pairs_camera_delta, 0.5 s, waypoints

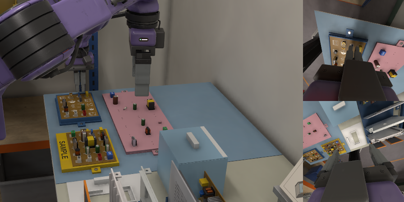R -24 -45 935, -4 90 44, 9 44 -89, 94. L -251 -48 1520, -4 90 44, 96 -8 26, 8. Base. Camera 1484, 4 -90 -44

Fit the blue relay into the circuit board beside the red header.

R: position x=+0 y=+0 z=+0 | L: position x=+96 y=-10 z=+18 rotation rx=+0.1 ry=+0.0 rz=+0.1 grip=+20 | base forward=+0 left=+0 turn_left=+0.0
